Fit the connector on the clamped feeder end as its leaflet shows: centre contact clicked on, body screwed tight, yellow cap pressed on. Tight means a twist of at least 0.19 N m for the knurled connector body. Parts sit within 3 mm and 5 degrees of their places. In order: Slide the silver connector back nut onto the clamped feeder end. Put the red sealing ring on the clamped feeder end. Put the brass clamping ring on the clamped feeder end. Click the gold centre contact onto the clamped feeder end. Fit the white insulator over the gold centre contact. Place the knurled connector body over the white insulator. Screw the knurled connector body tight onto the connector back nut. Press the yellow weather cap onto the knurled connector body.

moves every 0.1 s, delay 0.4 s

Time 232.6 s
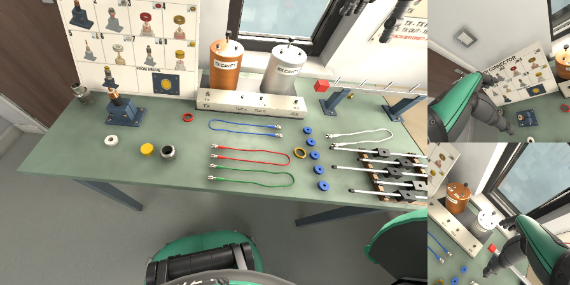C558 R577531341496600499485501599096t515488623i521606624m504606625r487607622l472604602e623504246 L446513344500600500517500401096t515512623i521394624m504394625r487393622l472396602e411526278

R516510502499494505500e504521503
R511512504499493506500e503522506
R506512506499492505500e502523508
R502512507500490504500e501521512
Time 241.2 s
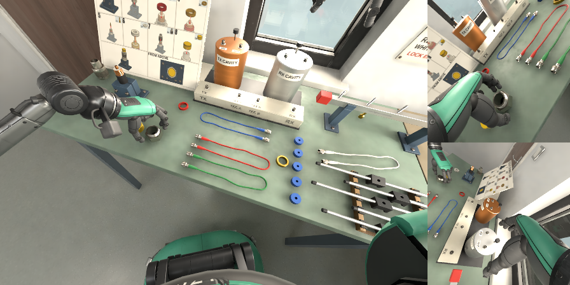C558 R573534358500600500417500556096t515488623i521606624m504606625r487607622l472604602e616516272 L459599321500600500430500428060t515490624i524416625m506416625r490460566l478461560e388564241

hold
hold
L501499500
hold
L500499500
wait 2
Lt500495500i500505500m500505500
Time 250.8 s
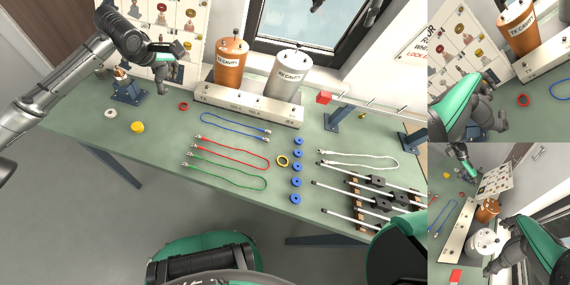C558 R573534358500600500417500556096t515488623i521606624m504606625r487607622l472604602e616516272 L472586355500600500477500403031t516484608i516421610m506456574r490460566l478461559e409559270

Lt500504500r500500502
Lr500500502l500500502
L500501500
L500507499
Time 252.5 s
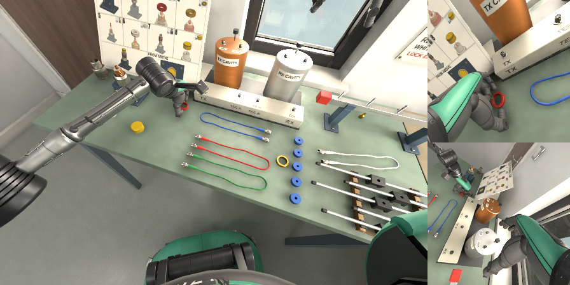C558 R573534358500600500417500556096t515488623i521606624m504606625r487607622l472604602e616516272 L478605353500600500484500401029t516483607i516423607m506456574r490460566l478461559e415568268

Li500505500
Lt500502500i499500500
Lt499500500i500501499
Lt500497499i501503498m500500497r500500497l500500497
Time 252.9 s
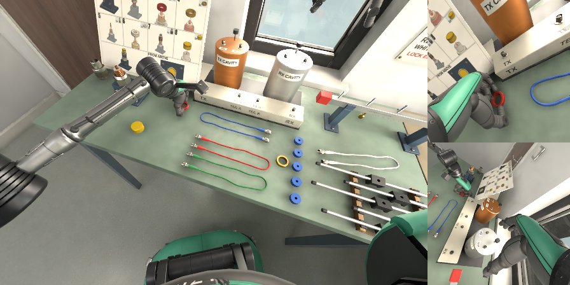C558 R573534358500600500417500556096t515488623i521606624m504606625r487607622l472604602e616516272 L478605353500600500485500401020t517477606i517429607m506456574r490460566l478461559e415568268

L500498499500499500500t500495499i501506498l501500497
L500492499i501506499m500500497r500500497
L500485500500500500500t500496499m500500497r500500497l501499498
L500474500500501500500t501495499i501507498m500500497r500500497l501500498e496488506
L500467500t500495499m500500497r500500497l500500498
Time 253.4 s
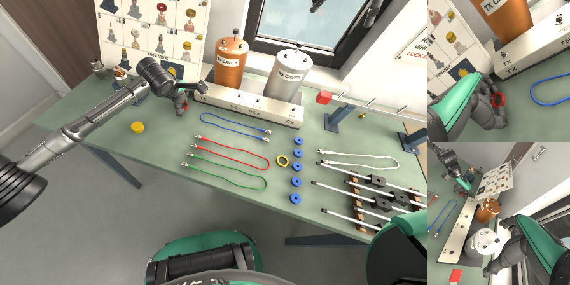C558 R573534358500600500417500556096t515488623i521606624m504606625r487607622l472604602e616516272 L478605353500600500485500401020t516478606i517431607m506456573r490460565l478461559e415568268

L500476500500501500500t500497499i501506498m500500497r500500497l500500498
Lt499499499i500504499m500500497l500500498
L500499499m500499498r500499499l500499499
Lr499498500
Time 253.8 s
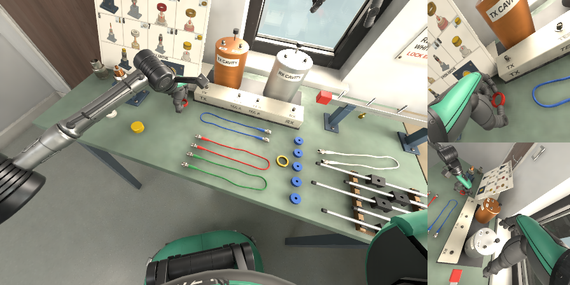C558 R573534358500600500417500556096t515488623i521606624m504606625r487607622l472604602e616516272 L478600353500600500485500401018t517477606i517431608m506456569r490460561l479460555e415566269

L497498501500501500500m500500501
L482490505500505500500
L466481508500510500500
L456476510500512500500t500498499i501505498
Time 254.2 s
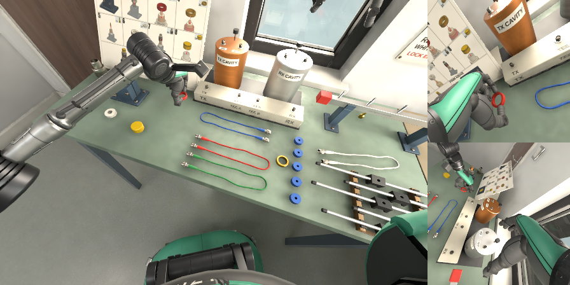C558 R573534358500600500417500556096t515488623i521606624m504606625r487607622l472604602e616516272 L478594353500600500484500401018t517477606i517431608m506456565r491460559l479460553e414563270

L455476510500513499500m500500499r500499499
L456476511500513499500t500497499l500500499
L456476511500513500500i501506498m500499498r500499498l500499499
L456476511500513500500t500496498i501507497m500499498l500499499
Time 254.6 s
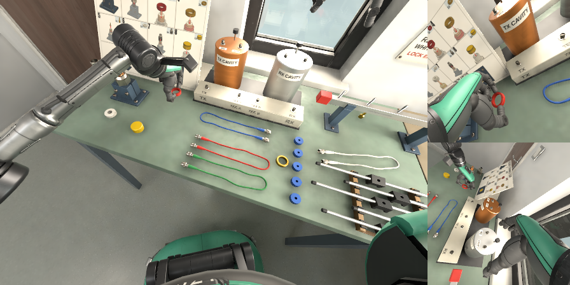C558 R573534358500600500417500556096t515488623i521606624m504606625r487607622l472604602e616516272 L471590354499600500477500403018t517477606i517431608m506456566r490459559l479459553e410561269

L456476510500513500500t500495498r500499498l500499499
L456476510500513500500m500500499
L458479510500512500500m500500499
L467494508500512500500
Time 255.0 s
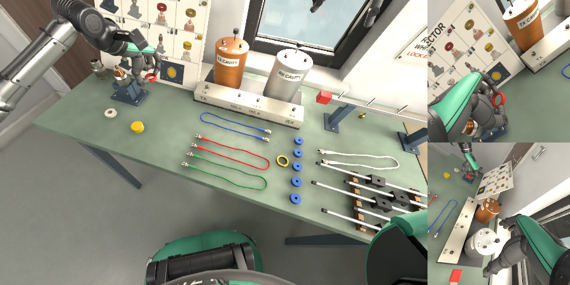C558 R573534358500600500417500556096t515488623i521606624m504606625r487607622l472604602e616516272 L453580359500600500460500409018t517477607i517431608m506456565r490458558l478459552e403555267

L478510505500511501500
L488512502500507501500
L496505501
Lt499496499
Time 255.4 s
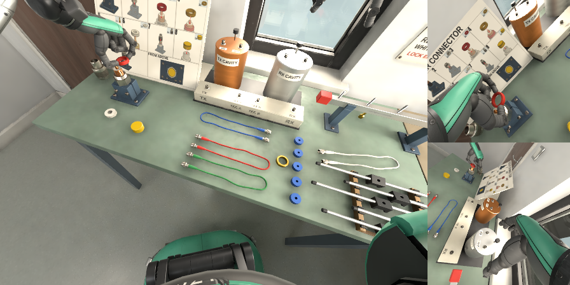C558 R573534358500600500417500556096t515488623i521606624m504606625r487607622l472604602e616516272 L435571363500600500444500417019t517476606i517431608m506455563r490457556l478458551e401549268

Lt499499499i501505498
L500501500i501504498m500501502r500501501l501501501
L500506500502500502500r500501502
L501512500504500504500m500501503r500501502l501501502
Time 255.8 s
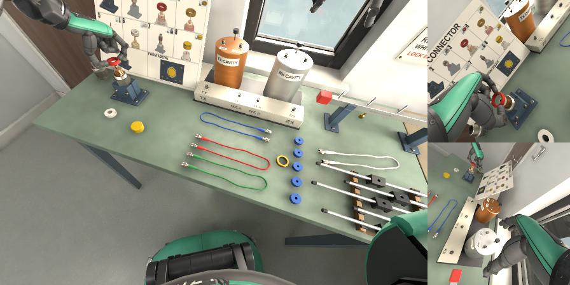C558 R573534358500600500417500556096t515488623i521606624m504606625r487607622l472604602e616516272 L429574365500600500435500424019t517476606i517431608m506455563r490457556l478458551e402548269

L501514499r500500502e495505493
L500514500502500501500
L500513500
L500514500
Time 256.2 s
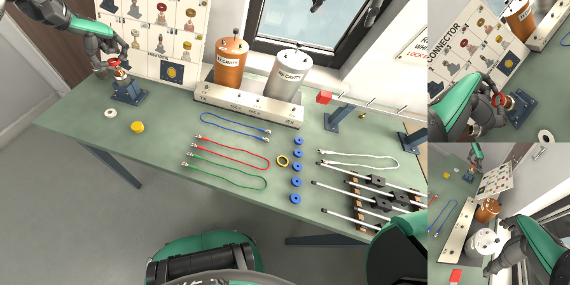C558 R573534358500600500417500556096t515488623i521606624m504606625r487607622l472604602e616516272 L429574365498600501435500424018t517477606i517431608m506456564r490458557l478459552e401549269

L500508500
hold
Lm500500501
Lt500498499i500505499
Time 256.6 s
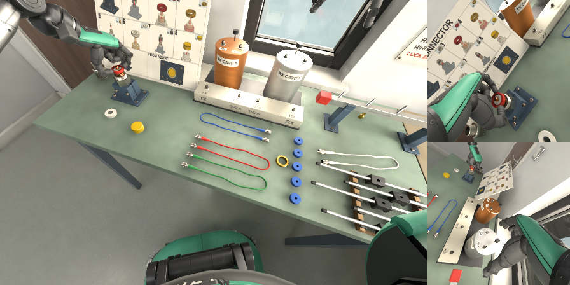C558 R573534358500600500417500556096t515488623i521606624m504606625r487607622l472604602e616516272 L429581365496600504435500424018t517477606i517431608m506456566r490458559l479459553e400551267

Li500504499m500499500r500500499
L501501499500499500500t500499500i500501500m500499500r500500499
L501501500500498500500t500501500i501500500m500501500r500500501
L501500500500498500500t499502500i500499500m500501501r500500501
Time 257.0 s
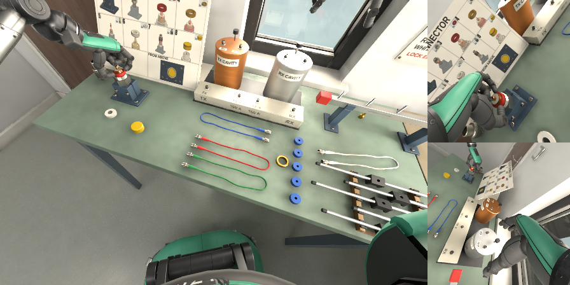C558 R573534358500600500417500556096t515488623i521606624m504606625r487607622l472604602e616516272 L429583365496600504435501424018t517477606i517431607m506456566r490458559l479459553e400552266

L500498499500498500500t499503500i500498500
L500486499t499503500i499497500
L503472498t499505500i499493499m500500501r500500501l500500501
L516469492500499500500m500500504r500501503
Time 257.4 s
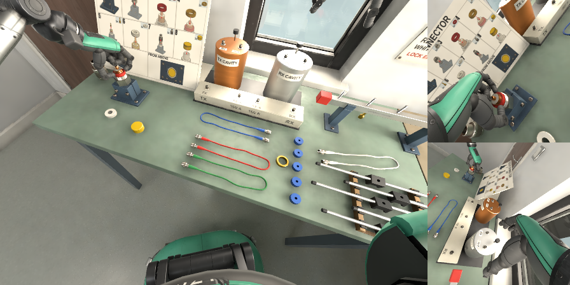C558 R573534358500600500417500556096t515488623i521606624m504606625r487607622l472604602e616516272 L429583365496600504436501423019t517477607i517431608m506455565r490458559l479459553e400552266

L530478484500498500500t500503500m500500506r500501504l500500503
L542492478500497500500m500500506r500502503l500500503
L547501475499497500500r500501503l500500502
L550506474499498499500m500500502l500500502
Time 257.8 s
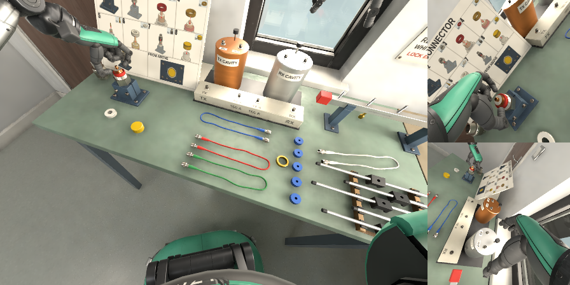C558 R573534358500600500417500556096t515488623i521606624m504606625r487607622l472604602e616516272 L429577365496600504438501422025t516481607i517427608m506456566r490458560l479459554e400551266

L550507475499498499500r500500502e503508499
L551507474499497499500l500501501e505507502
L550507474499497499500
L550507474500498499500l501501501
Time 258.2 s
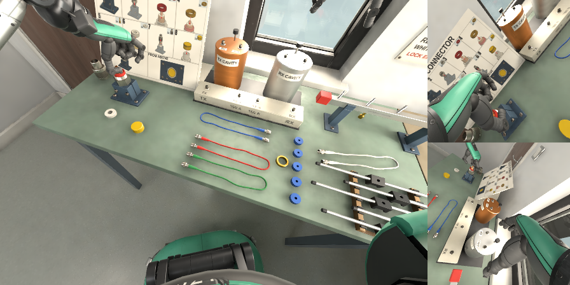C558 R573534358500600500417500556096t515488623i521606624m504606625r487607622l472604602e616516272 L445573357496600504441500419029t516484607i516423607m506456573r490460564l478459557e399552265

L551507474500498499500
L550507474499497500500
L550507474499497499500
L550507474500498499500
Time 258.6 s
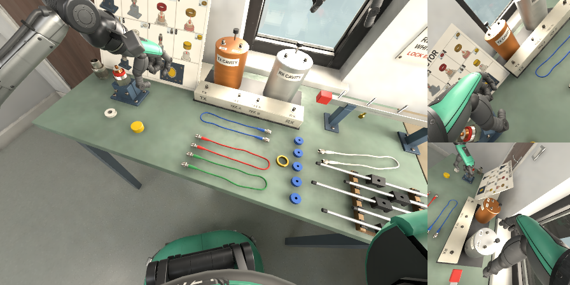C558 R573534358500600500417500556096t515488623i521606624m504606625r487607622l472604602e616516272 L466575346497600503444500417029t516484607i516423607m506456574r490460566l478460558e401555265

L550507474500498500500
L550506475499497500500
L550506475499497499500e533504513
L550507474500497499500e534503512
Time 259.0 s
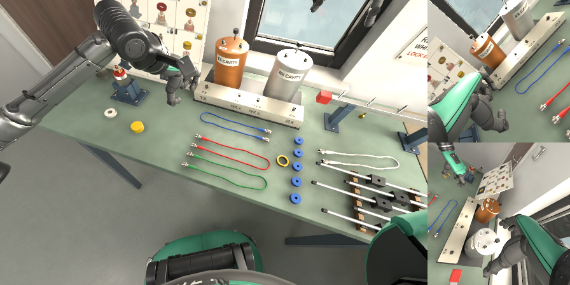C558 R573534358500600500417500556096t515488623i521606624m504606625r487607622l472604602e616516272 L486578335498600502447500415029t516484607i516423607m506456574r490460566l479461559e409559269

L550507474
L550507474500498500500
L550507474499497499500
L550507474499497499500e543500505
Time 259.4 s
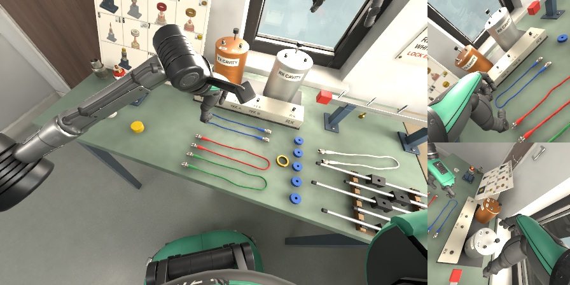C558 R573534358500600500417500556096t515488623i521606624m504606625r487607622l472604602e616516272 L507582325498600501450500413029t516484607i516423607m506456574r490460566l479461559e421562274

L550506474500497499500e540488509
L550506474e538475512
L548510475500498499500e537470511
L535519482500497499500e528479506
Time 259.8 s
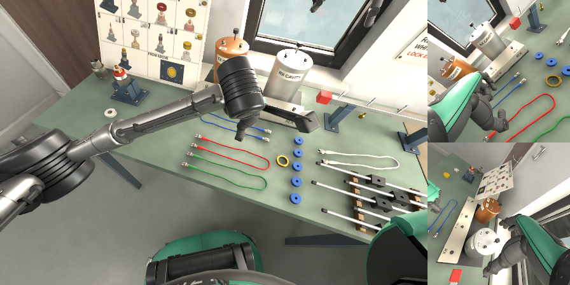C558 R573534358500600500417500556096t515488623i521606624m504606625r487607622l472604602e616516272 L528585314499600501454500411029t516484607i516423607m506456574r490460566l479461559e437564278

L520528489e516496500
L508521495
L502508498
L500500500
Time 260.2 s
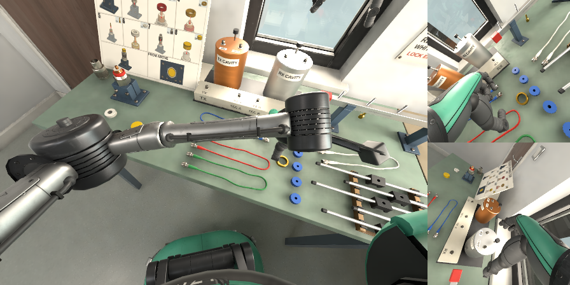C558 R573534358500600500417500556096t515488623i521606624m504606625r487607622l472604602e616516272 L548588303499600500457500410029t516484607i516423607m506456574r490460566l479461559e454556282

hold
L500501500
L500507500
L500514500
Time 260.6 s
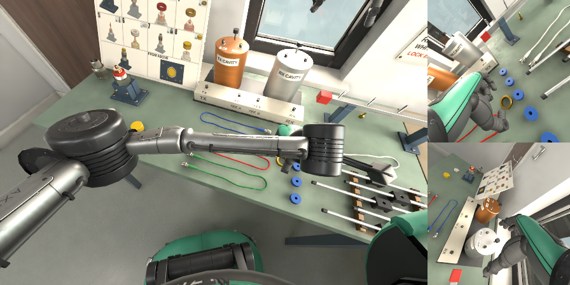C558 R573534358500600500417500556096t515488623i521606624m504606625r487607622l472604602e616516272 L554596300500600501459500409029t516484607i516423607m506456574r490460566l479461559e458555281

L500517500
L500517500
L500513500
L500510499e500508496
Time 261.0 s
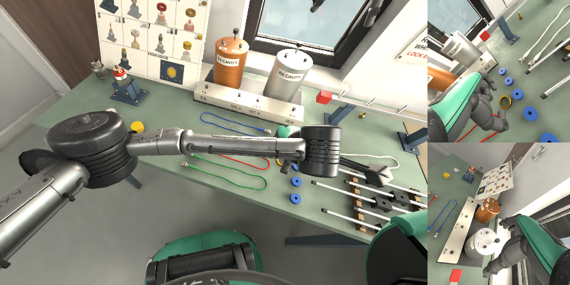C558 R573534358500600500417500556096t515488623i521606624m504606625r487607622l472604602e616516272 L554598301500600501459501409029t516484607i516423607m506456574r490460566l479461559e458556281

L500505500e500507496
L500502500
hold
hold
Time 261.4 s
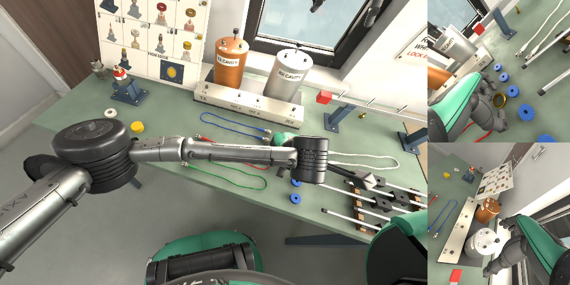C558 R573534358500600500417500556096t515488623i521606624m504606625r487607622l472604602e616516272 L554604301500600500459500409029t516484607i516423607m506456574r490460566l479461559e458559280

L500499500500499500500t500498500i500502501
Lt501495500i500505501
hold
Lt501495500i501505500
Li501505500
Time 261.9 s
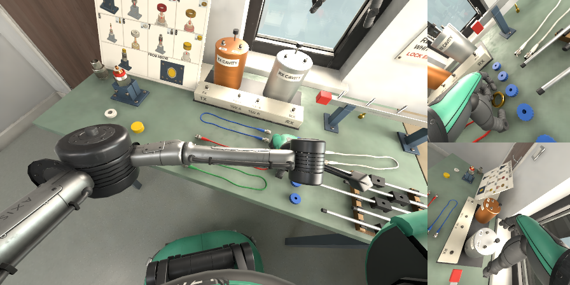C558 R573534358500600500417500556096t515488623i521606624m504606625r487607622l472604602e616516272 L554606301500600500459500409029t516484607i516423607m506456574r490460566l479461559e458561279

Li500505500
Lt500500499i500501500
L500500500500499500500t499501499i500502499
Lt500498499i501504498m500500497r500500498l500500498
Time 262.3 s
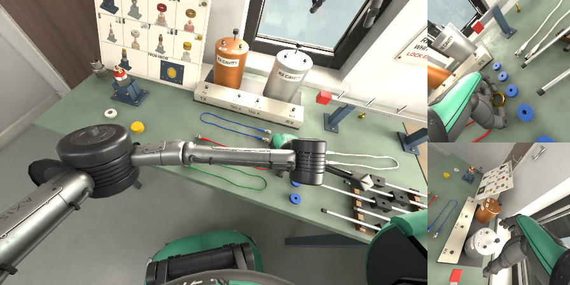C558 R573534358500600500417500556096t515488623i521606624m504606625r487607622l472604602e616516272 L554605301500600500459500409022t517479607i517428608m506456574r490460566l479461559e458561279

Lt500496499i501506498r500500497
Lm500500497l500500497
L499498499t500494498i501507498m500500497r500500497
L499493499m500500497r500500497l501499498
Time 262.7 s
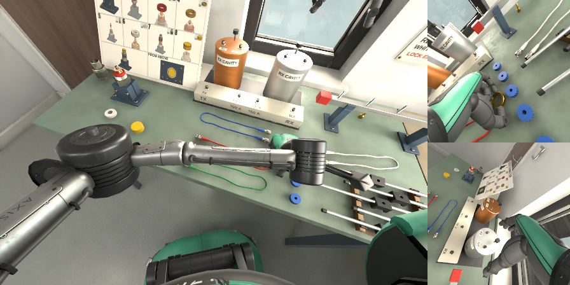C558 R573534358500600500417500556096t515488623i521606624m504606625r487607622l472604602e616516272 L554605301500600500460500408020t516478606i517431608m506456574r490460566l479461559e458561279

L500485500i501508497m500500497r500500497l501499498
L500474500500501500500m500500497r500500497l500499498
L500467499t500496499i501507497m500500497r500500497l500500498
L500476500500501500500t500498499i501505498m500500497l500500498
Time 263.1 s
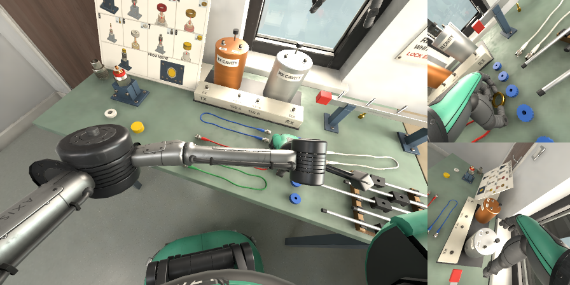C558 R573534358500600500417500556096t515488623i521606624m504606625r487607622l472604602e616516272 L554605301500600500460500408018t517477606i517432608m506456570r490460563l479460556e458561279

Lt500499499m500499498r499499499
L500499500m500499500r499498500
Lm500500502l500500501
L497499501r500499501
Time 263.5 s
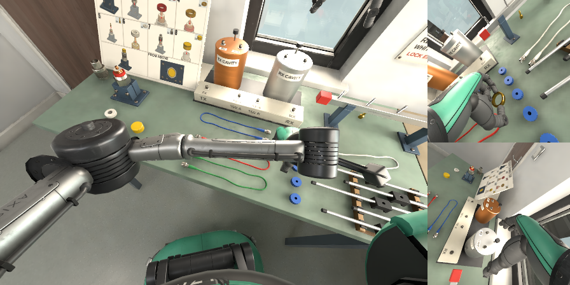C558 R573534358500600500417500556096t515488623i521606624m504606625r487607622l472604602e616516272 L554596301500600501460501409018t517476606i517431608m506456566r491460559l479459554e458558280

L480496510500501500500e479488508
L462492519500502500500e459481512
L451489525500503500500e449484508
L450489525499503500500t499498499i501506498e450491501
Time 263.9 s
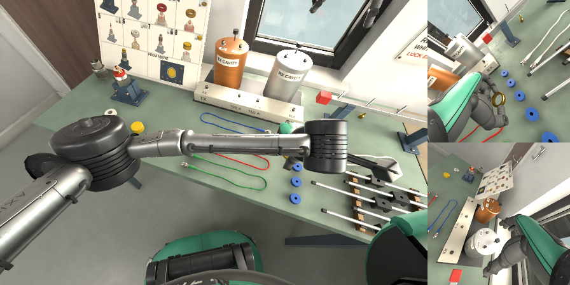C558 R573534358500600500417500556096t515488623i521606624m504606625r487607622l472604602e616516272 L554594301500600500459500409018t517477606i517432608m506456565r490459558l479459553e459557281

L451489525499503500500t499497499m500500499r500499499l500500499
L452489525500503500500m500499498r500499498l500499499
L451489525500503501500
L451489525500503501500m500500498l500499499e459499487
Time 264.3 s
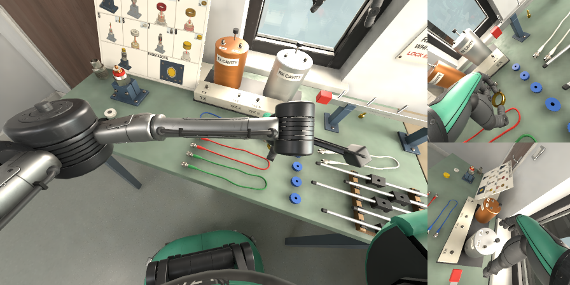C558 R573534358500600500417500556096t515488623i521606624m504606625r487607622l472604602e616516272 L541591307500600501457501410018t517477606i517432608m506456566r490459559l478459553e445552284

L451490525500503500500e461498485
L451490524500503500500t500497499m500500499r500499499
L451489525500503500500
L451489525500503500500i501507497
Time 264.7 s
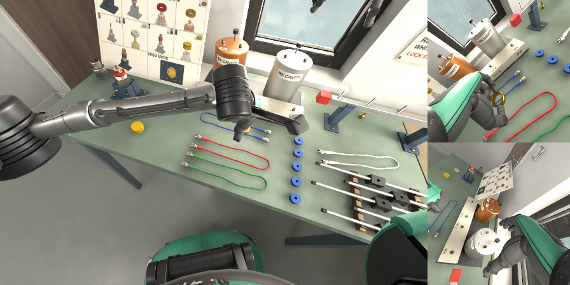C558 R573534358500600500417500556096t515488623i521606624m504606625r487607622l472604602e616516272 L521587317500600500453500412018t517476607i517432608m506455565r490458558l478459552e426550281

L451490525500503500500t500496498r500500499l500500499
L452489524500503500500i501508497m500500499
L452489524500503500500t499495498
L451489524499503500500
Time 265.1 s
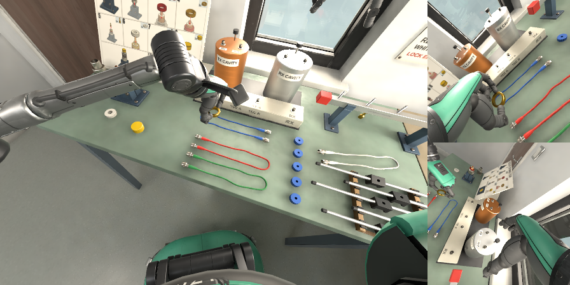C558 R573534358500600500417500556096t515488623i521606624m504606625r487607622l472604602e616516272 L501582328500600501449501414018t517476607i517432608m506455563r490457557l478458552e410548275

L451490525500503500500e485490489
L451490525500503500500
L452489525500503501500
L452489524500503500500
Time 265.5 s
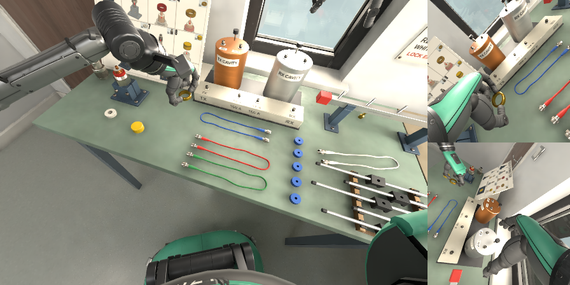C558 R573534358500600500417500556096t515488623i521606624m504606625r487607622l472604602e616516272 L481578338500600501445501416018t517476607i517432608m506455563r490457556l478458551e400546268

L452489524501503500500
L451490524500503500500
L451489525500503501500
L453492524500503501500
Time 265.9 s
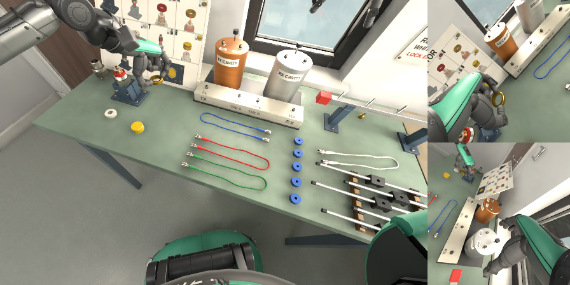C558 R573534358500600500417500556096t515488623i521606624m504606625r487607622l472604602e616516272 L461574348500600500441500419018t517476607i517432608m506455562r490457556l478458551e395543265

L463504519501502500500
L474516513501502500500
L486516506
hold
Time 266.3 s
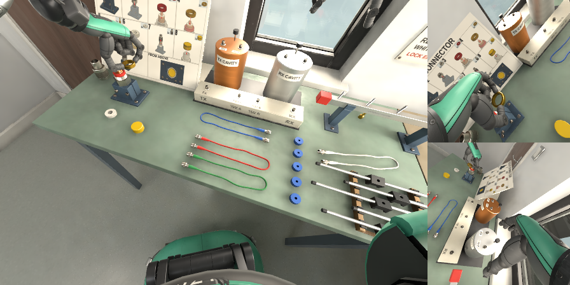C558 R573534358500600500417500556096t515488623i521606624m504606625r487607622l472604602e616516272 L441570359500600500438500422018t517476607i517432608m506455562r490457556l478458551e395541265

Lt500496499
Lt500499499i501506497m500500501
L500500500i501505498m500500502r500501501l501501501
L501504500502500501500m500500503r500501502l501501502
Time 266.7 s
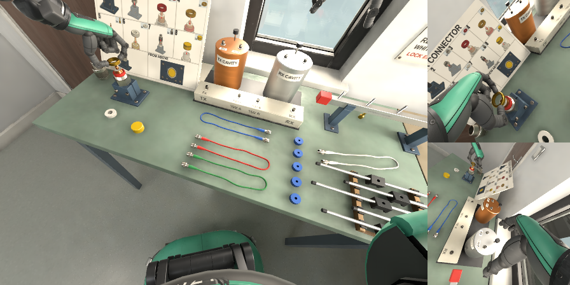C558 R573534358500600500417500556096t515488623i521606624m504606625r487607622l472604602e616516272 L429574365500600500435501424018t517476607i517431608m506455562r490457556l478458551e397541267

L502508500503500501500r500501502
L501510500m500501502r500500502l501500502
L500510500501500500500
L500510500e498501498
